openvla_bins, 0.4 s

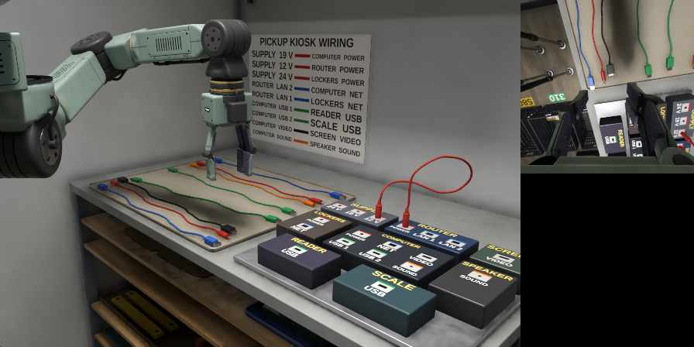R -63 -10 945, 0 95 30, 84 -16 52, 62. Base. Camera 1207, -1 -96 -28

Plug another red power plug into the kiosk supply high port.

117 169 143 116 101 110 141 128 128 128
